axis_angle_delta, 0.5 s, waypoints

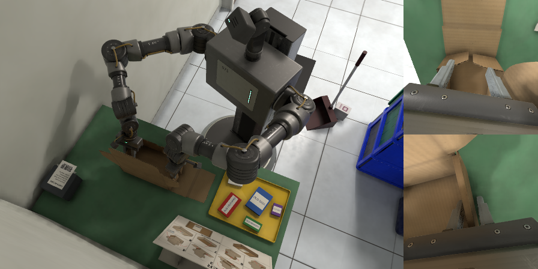R 617 -194 35, 35 14 -93, 36 -93 0, 26. L 519 39 108, 2 -5 -100, 98 19 1, 64. Base. Camera 745 413 1310, -31 -31 -90, -70 71 -1

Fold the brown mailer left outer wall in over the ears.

right position: -0.3 0.0 -0.2; rotation: -0.06 -1.00 -0.01 0.1
left position: 0.0 0.0 -0.2; rotation: -0.41 0.63 0.66 0.1
base: 0.0 0.0 0.1
